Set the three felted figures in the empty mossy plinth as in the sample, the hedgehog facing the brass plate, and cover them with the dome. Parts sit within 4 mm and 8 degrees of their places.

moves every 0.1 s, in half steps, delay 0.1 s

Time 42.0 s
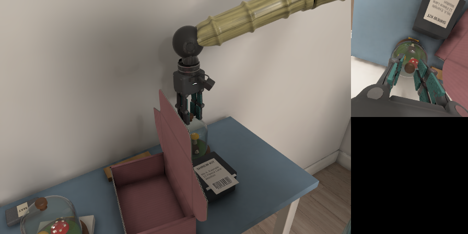C534 R502619435500600497416499446057e616524437

R500496498
R500478498
R501454496
R515428487
R535414473e551490485
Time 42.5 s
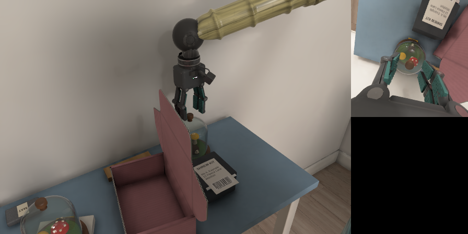C534 R503610434500600497416499446056e619521436

R559426456e569508483
R576452445e586522481
R568476452498500498500e573526484
R549488464
R525496479
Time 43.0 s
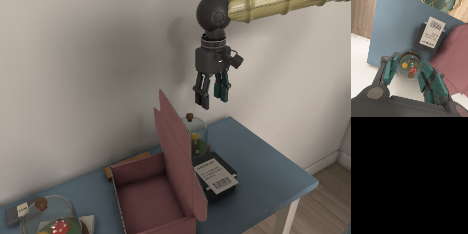C534 R518598424500600498416499446056e636525432

hold
hold
hold
hold
hold
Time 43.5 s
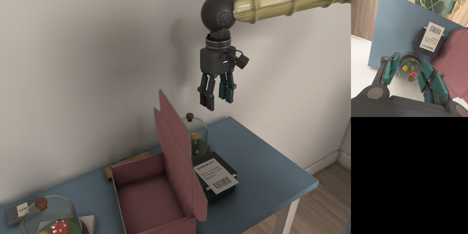C534 R520598422501600497416499446056e639526431

hold
hold
hold
hold
hold
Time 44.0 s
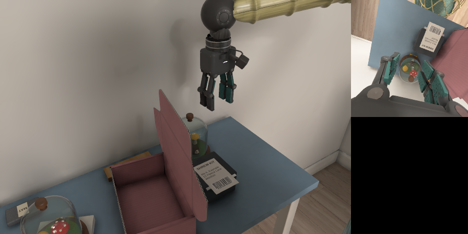C534 R520598422501600497416499446056e639526431

done
